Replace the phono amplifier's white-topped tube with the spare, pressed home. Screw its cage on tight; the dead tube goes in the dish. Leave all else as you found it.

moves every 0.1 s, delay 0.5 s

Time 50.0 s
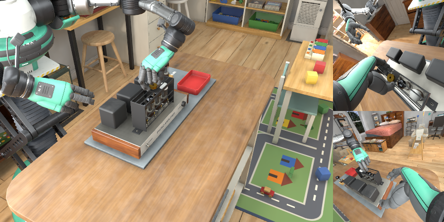C537 R435621423523571567594500467069t515505624i524589626m506589625r490540566l478539559e321615393 L486637467500600500585500553027t515475625i524433625m506433626r490460566l479461559e466591547

L501500500500455499500t501490498i499502499m500502499r500499499l500500499e498496547
L501499502500443500500t501486497i499503499m500503498r500500497l501500497
L500499501499441500500t503487497i499505499m500505498e491487548
L499499500499445500500t503488497i499507498m500507497r500500497
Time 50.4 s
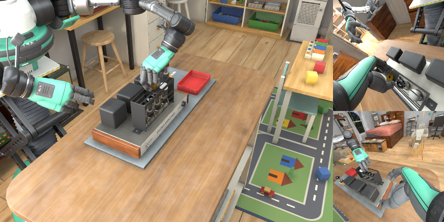C537 R435621423523571567594500467069t515505624i524589626m506589625r490540566l478539559e321615393 L486637467500600500583500556021t515474625i524437626m506438626r490460566l479461559e466592548

L499498499499449499500i499508498r500500497l501500498
L499499499500452500500l501500498
L499499499500452500500i499507498r500500497l500500498
L499499500500452499500t504487497i499506498r500500497l500500498
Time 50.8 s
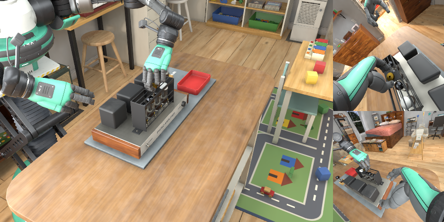C537 R435620423523571567594500467069t515505624i524589626m506589625r490540566l478539559e321615393 L487638467500600501528499596019t514470624i524436626m506438625r490460564l479461557e465589566

L499499500500447499500
L499499499500443499500m499505498r500499497l500499498
L500498499500440499500
L500498499501440499500
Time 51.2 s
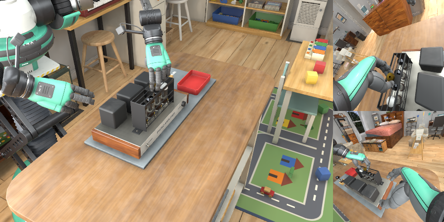C537 R435621423523571567594500467069t515505624i524589626m506589625r490540566l478539559e321615393 L487638467499600501461499592018t514471625i524438625m506439625r490460561l479461555e463583572

L500499499501440499500e503491445
L500499499501440499500r499499499l500499499e499490443
L500499499501440499500
L500499499501440500500e491493445
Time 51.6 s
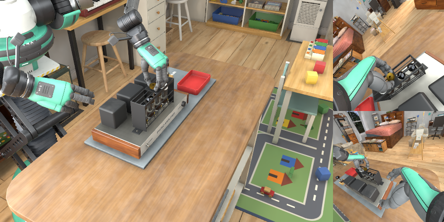C537 R435620423523571567594500467069t515505624i524589626m506589625r490540566l478539559e321615393 L487638467499600500409499540018t514471625i524437625m506439625r491460557l479460552e464580563

Re500501500 L500499499501440500500t504487496r500498499l500499499e484486446
L500498499501440499500e481487449
L500499500502439499500e482497454
L501499500501443500500e486507461
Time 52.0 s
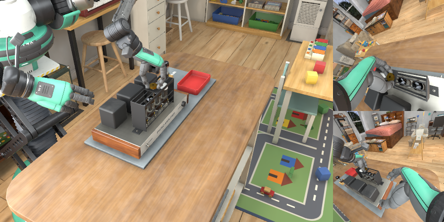C537 R435620423523571567594500467069t515505624i524589626m506589625r490540566l478539559e321615393 L487637467500600499408499461018t514471625i524437625m506439625r490459556l478459551e463577542

L501499500500463500500
L501498500500484500500
hold
hold
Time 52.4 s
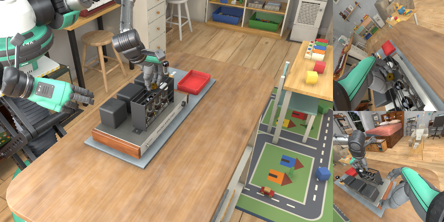C537 R435620423523571567594500467069t515505624i524589626m506589625r490540566l478539559e320614393 L487637467500600500467500406018t514471624i524437625m506439625r490457556l478458550e456573523

hold
L501497500500501500500t502494499i499504499m500502499
L500495500t499500500i500501500m500501500
L500495500500501500500t500501500i500499500m500499500
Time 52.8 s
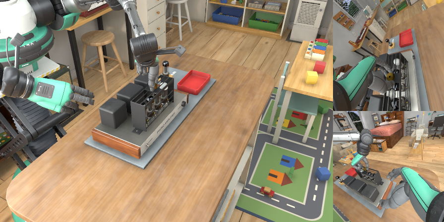C537 R435620423523571567594500467069t515505624i524589626m506589625r490540566l478539559e321615393 L486637467500600500500500400018t514471624i524437625m506439625r490457556l478458550e454576517

L500496499500505500500t500501500i500498500m500498500
L500498499500524500500t501502500i500497500m500497500
L500499500500544500500t501503500i500497500m500497500e503479522
L501499501500555500500t501504500i500495500m500493500r500502504l500501503
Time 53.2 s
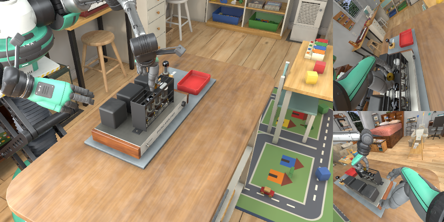C537 R435621423523571567594500467069t515505624i524589626m506589625r490540566l478539559e321615393 L486637467500600500499500400020t514472624i524437626m506438625r490457556l478458550e454576517

L501499501499557500500t500502500m501493500
L500500501499558500500t500501500i500498500m501495500r500502507l501502506e506482543
L500500500500558500500m501499500r500501505l500501503
L500500500500558500500m500501500r500500504l501502504
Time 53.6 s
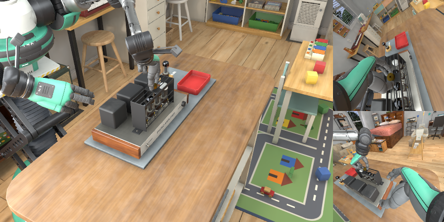C537 R435621423523571567594500467069t515505624i524589626m506589625r490540566l478539559e321615393 L487636467500600500469500405025t514474624i524433626m506435626r490457556l478458550e455572522

L500500500500557500500r500500502l501501503e505500552
L500499500500557500500r500500502
L500499501500557500500r500500502l500500502e501509552
L500500501499557501500
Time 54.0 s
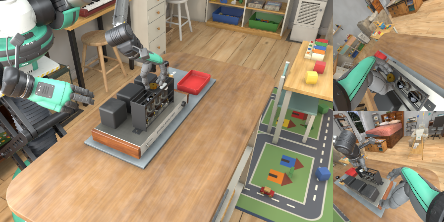C537 R435620423523571567595500467069t515505624i524589626m506589625r490540566l478539559e321615393 L487636467500600500410500457032t515477624i524430626m506429626r490460562l478460556e458564538

L500500501499555501500
L501500500499551501500e501520528
L501500500499547500500
L501500500499545501500e505526510
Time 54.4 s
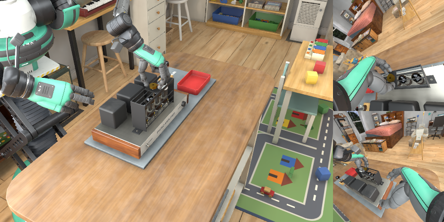C537 R435621423523571567594500467069t515505624i524589626m506589625r490540566l478539559e321615393 L487636467500600501406500535032t515477624i524430626m506430625r490460565l479461559e460566558

Re499500500 L501501500499544501500e508535503
L501501500500544501500e510539493
L500501501500548501500e510538484
L499501501500554501500
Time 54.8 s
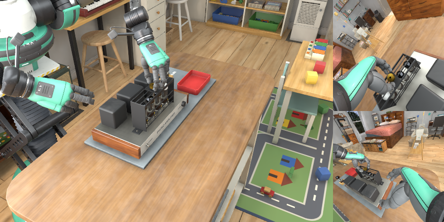C537 R435620423523571567594500467069t515505624i524589626m506589625r490540566l478539559e321615393 L486636467501600501453500588032t515477624i524430626m506430625r490459566l478461559e461573570

L499501500500557501500
L499500499500558501500e506507447
L498500499499547501500
L499499499499531500500
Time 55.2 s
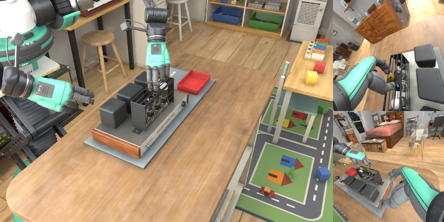C537 R435621423523571567594500467069t515505624i524589626m506589625r490540566l478539559e321615393 L487636467501600501514499599032t515477624i524430626m506430625r490459566l478461559e464587569

L499500501500515500500
hold
L500500501501501500500
hold
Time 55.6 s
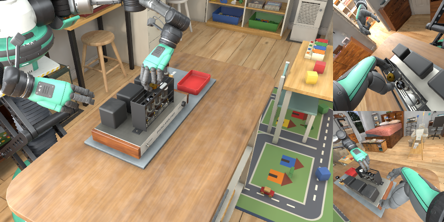C537 R435621423523571567594500467069t515505624i524589626m506589625r490540566l478539559e321615393 L486636467500600500577500563032t515477624i524430626m506430625r490459566l478461559e466592551

hold
hold
hold
hold
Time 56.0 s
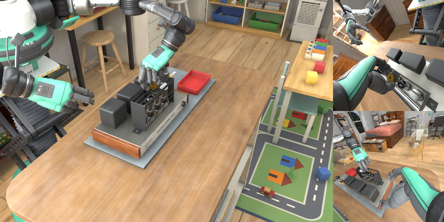C537 R435620423523571567594500467069t515505624i524589626m506589625r490540566l478539559e321615393 L486636467500600500585501552032t515477624i524430626m506430625r490459566l478461559e466592547

L500501500500499500500t500494500i500506500m500505500
L500502500
L500502500500498500500i500506500m500506500
Lt501500500i500507500m500506500
Li500502500m500506500
L499500500500495500500m500506500
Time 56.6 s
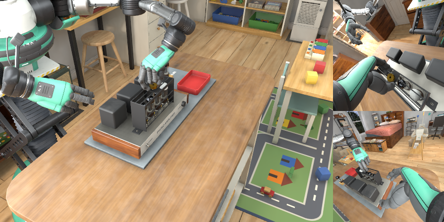C537 R435621423523571567594500467069t515505624i524589626m506589625r490540566l478539559e321615393 L486636467500600500585500553030t515476624i524431626m506431626r490459566l478461559e466592546

L500501500501476499500t500495499i499504499m500501499
L501500501501455499500t501490498i499506499m500501499r500500499l501500499e498494546
L501499502500443499500t501488497i499506498m500501498r500500497l501500497
L501499502499441500500t503488497i499507498m500504498
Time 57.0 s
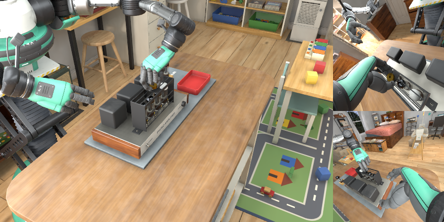C537 R435621423523571567594500467069t515505624i524589626m506589625r490540566l478539559e321615393 L486637467500600500584500554021t515474625i524437626m506438626r490459566l478461559e466593547

L500499501499445500500i499508497m500506497r500500497e491486537
L500499500499449500500i498509497r500500497l501499497
L500499500499451499500i498509497
L499498500500452499500t504489497m499505498r500500497
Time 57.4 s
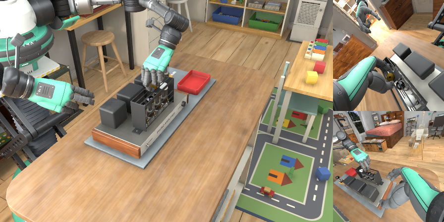C537 R435621423523571567594500467069t515505624i524589626m506589625r490540566l478539559e321615393 L487637467501600502547498588019t513472624i524438626m506438626r490459565l479461558e466591561

L499498500500451499500r500500497l500500498
L500499500500447499500e503496484
L500499500500443499500
L499499500500441499500r500499498l500499499e506490461
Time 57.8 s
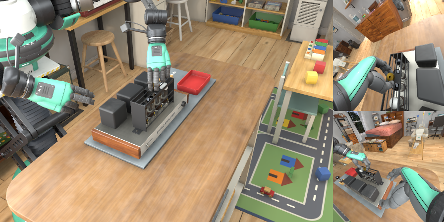C537 R435621423523571567594500467069t515505624i524589626m506589625r490540566l478539559e321615393 L487637467500600501477499597018t513472624i524438626m507439625r490459561l479460555e463586572

L499499499501440499500
L499498499501440499500e502486445
L499499499501440499500m500504499r499499499l500499499
L500499499501440499500e495493445
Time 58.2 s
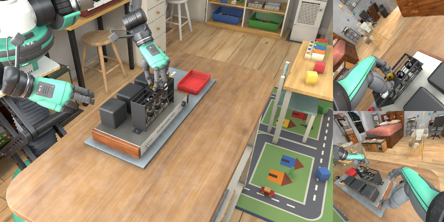C537 R435620423523571567595500467069t515505624i524589626m506589625r490540566l478539559e321615393 L487637467499600500419499558018t514472624i524438626m506439625r490460558l479460553e464583567

L499499499501440500500e489486444
Re499498500 L499499499501440500500e482479445
Re500499500 L499498499501439500500e480484448
L499498499501439500500e484499454
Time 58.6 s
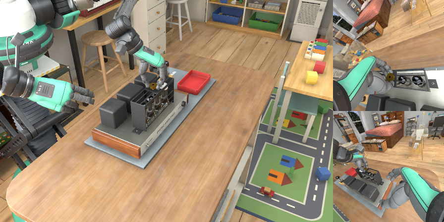C537 R435621423523571567595501467069t515505624i524589626m506589625r490540566l478539559e321615393 L487637467500600499402500480018t514472624i524438626m506439625r490459557l479459552e464579548

L499498498501444500500t505488497r500499499
L499499499501463500500
hold
hold
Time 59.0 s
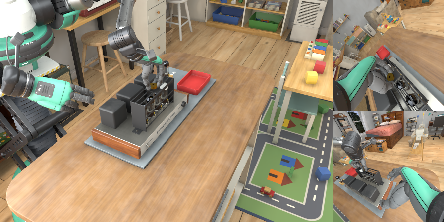C537 R435621423523571567594500467069t515505624i524589626m506589625r490540566l478539559e321615393 L487637468500600500458500409018t514472624i524438626m506439625r490458556l478459551e458573527

Lt503492499i499508498m500502499
hold
hold
L500497499t502494498i499506498m500502499
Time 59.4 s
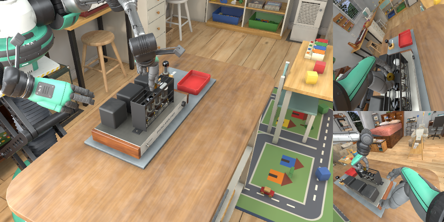C537 R435621423523571567594500467069t515505624i524589626m506589625r490540566l478539559e321615393 L486637467500600501499501400018t515471624i524438626m506439625r490457556l478459551e455577518

L500495499t500498499i499502499m500501499
L500495499500501500500t500501500i500499500m500499500
L500496500500505500500t500502500i500499500m500499500
Re500500500 L500498500499524500500t500502500i500499500m500499500e501486512
L501499500499544500500t500503500i500498500m500498500
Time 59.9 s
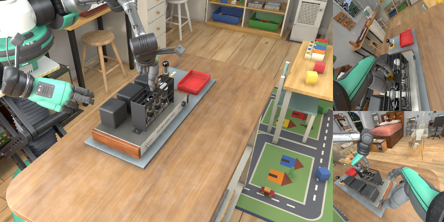C537 R435621423523571567594500467069t515505624i524589626m506589625r490540566l478539559e321615393 L486637467500600501499501400019t515472625i524437626m506439625r490457556l478459551e455577518

L501500501500555499500t500506500i499494499m500493500r500501501l500501501
L501500501500557500500t500503500i499494499m500492499r500503503l501502503e506480537
L501500500500558500500t500501500i499496499r500502506l500502505
L500499500500558500500i500499500m500498500r500501504l500501503
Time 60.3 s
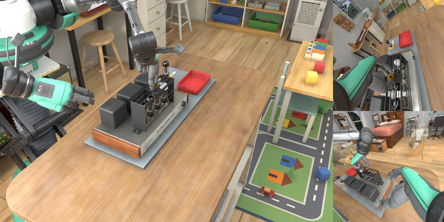C537 R435621423523571567594500467069t515505624i524589626m506589625r490540566l478539559e321615393 L486636467500600500487500401023t515473624i525435626m506437626r490457556l478459551e455575519

L500500500500558500500i500501500m500501500r500500503l500500502e506495550
L500500500500557500500r500500502l501500502
L500500501500557500500i500501500e502503553
L500500501499557501500r500500502
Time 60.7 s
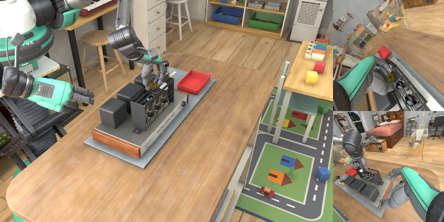C537 R435620423523571567594500467069t515505624i524589626m506589625r490540566l478539559e321614393 L487636467500600500420500439034t515477624i524429625m506429625r490460559l479460554e458567534

L500500501499557501500r500500502l500500502
L500501501499555501500r500500502e499518540
L501500500499551500500r500500502l500500502
L501499500499547500500r500500502
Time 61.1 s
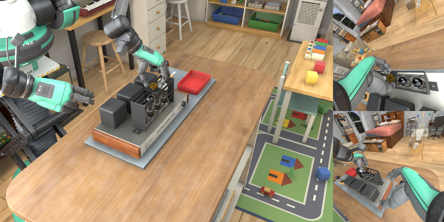C537 R435621423523571567594500467069t515505624i524589626m506589625r490540566l478539559e321615393 L487636467501600501401500515032t515477624i524430625m506430625r490460563l479461557e460567554

L501500500500545501500
Re501500500 L501500500500545501500e507531501
L501501500499546501500e510538492
L501501501500550501500
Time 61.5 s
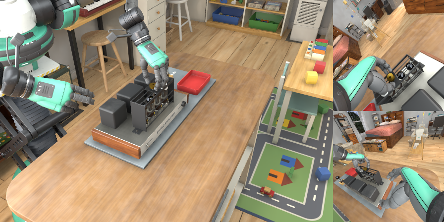C537 R435621423523571567594500467069t515505624i524589626m506589625r490540566l478539559e321615393 L486636467501600501439500580032t515477624i524430625m506430625r490460565l478461559e461573569

L500501500500555501500
L499499499499558501500
L498500499499558501500
L498500500499545500500
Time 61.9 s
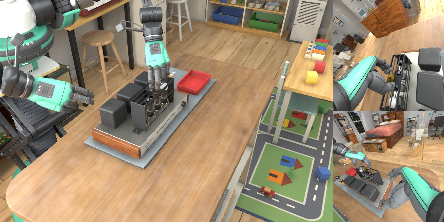C537 R435621423523571567594500467069t515505624i524589626m506589625r490540566l478539559e321615393 L486636467501600501498499600032t515477624i524430625m506430625r490460566l478461559e463584570

L499500500500529500500
L500500501501514499500
hold
hold
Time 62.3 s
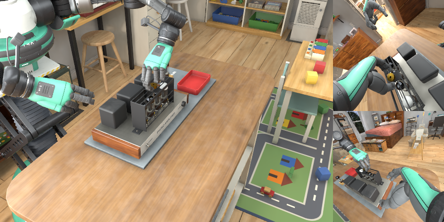C537 R435621423523571567594500467069t515505624i524589626m506589625r490540566l478539559e321615393 L487636467500600500568500573032t515477624i524430625m506430625r490460566l478461559e466591555

hold
hold
L500501500500499500500t500496500i500504500m500504500
L500503500t500495500i500505500
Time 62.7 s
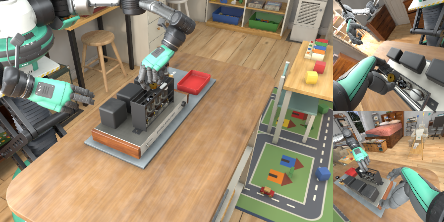C537 R435621423523571567594500467069t515505624i524589626m506589625r490540566l478539559e321615393 L486636467500600500585500552032t515477624i524430625m506430625r490460566l478461559e466592546

L500503501500498500500i500505500m500504500
Lt500496500i500505500m500504500
L499500500500498500500t500501500i500505500m500504500
L499499500500495500500i500501500m501504500e500496506
L500500500500476500500m501504501e500494525
L501500500500456500500m500504501
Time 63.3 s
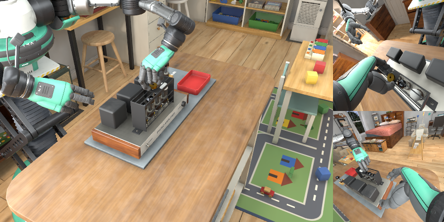C537 R435621423523571567594500467069t515505624i524589626m506589625r490540566l478539559e321615393 L486637467500600500585500553025t515473624i524434625m506433625r490460566l478461559e466592547

L501500502500443500500i500499500m500505500
L501498502500441499500t501496499i500502499m500502498
L501499501499444499500t501491498i499505499m500505497r500500498l501500499e491484536
L500499500499449499500t501488497i499507498m499507496r500500497l501500497
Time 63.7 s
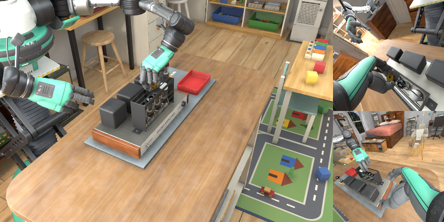C537 R435621423523571567594500467069t515505624i524589626m506589625r490540566l478539559e321615393 L486637467500600500581499558022t515474625i524437626m506437625r490460566l478461559e466591551

L500499500499452500500
L500499501499452500500m499507497r500500497
L500499501500451500500t502489498r500500497l501500498
Re499500500 L500499500500447500500l501499498e503494484
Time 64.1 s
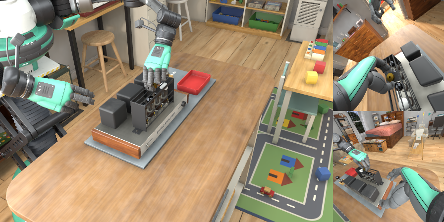C537 R435621423523571567594500467069t515505624i524589626m506589625r490540566l478539559e321615393 L487637467500600501519498598022t515473624i524436625m507437627r490460566l478461559e464588569

L500499500500443499500r500500497l500500498
L500499500500441499500l500500498
L500499500501440500500r500499497l500500498e506488451
L500499499501440500500
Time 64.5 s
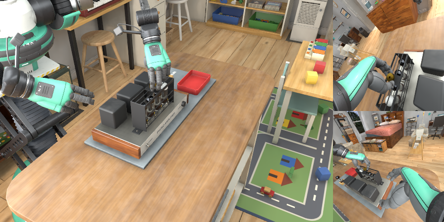C537 R435621423523571567594500467069t515505624i524589626m506589625r490540566l478539559e321615393 L487637467500600500446500584019t515471624i524437625m506438625r490460562l479461556e462582572

L499499500501440500500e498489442
L499499500501440500500m500505498r500499498l500499498
Re499499499 L498499500501440500500e490492445
Re501501499 L498500499501440501500e484486445
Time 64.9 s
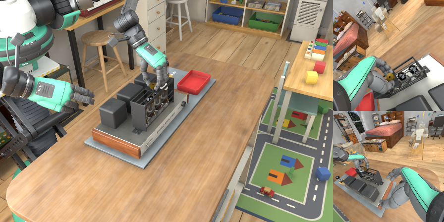C537 R435621423523571567594500467069t515505624i524589626m506589625r490540566l478539559e321615393 L487637467500600499405500531019t515472624i524437625m506438625r490460560l479460554e464579558

L498499499501440501500t502489497r499499499l500499499e480486448
L498498499501440500500e481495454
L498499499501444500500
L498498499500463501500
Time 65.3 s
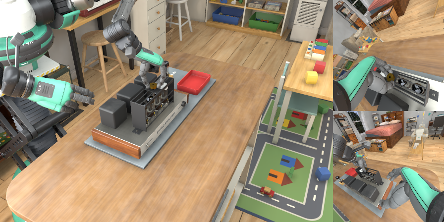C537 R435620423523571567594500467069t515505624i524589626m506589625r490540566l478539559e320614393 L487637467500600499413500451019t514472624i524438625m506439625r490459557l479460552e462576537

R499502501500500500500 L498502500500485501500
Li498508498r500499500
Lt500494498i499506498m501503499
hold
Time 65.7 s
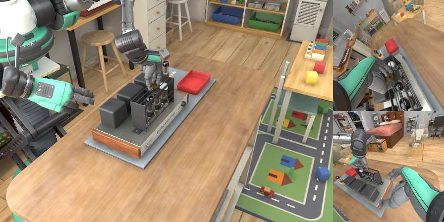C537 R435621423523571567594500467069t515505624i524589626m506589625r490540566l478539559e320614393 L487637467501600500477501403019t515471624i524437625m506439625r490458556l478458551e455574519

Lt499493498
Lt500494499i499505499m500503499
L500498500t500498500i499502500m500501500
L500496500500501500500t500501500i500499500m499500500e498494499
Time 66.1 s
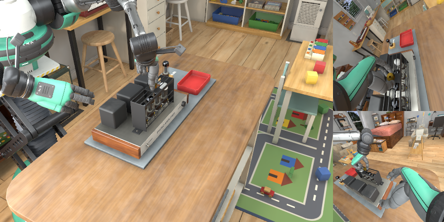C537 R435621423523571567594500467069t515505624i524589626m506589625r490540566l478539559e320614393 L486637467500600500500500400019t516471624i524437625m506438625r490457556l478458551e455577517

Lt500501500i500499500m500499500e498495500
L500498500500505500500t500502500i500498500m500498500
L500499500500523500500t500502500i500497500m500497500
L501499501500544500500t501504500i500496500m500496500
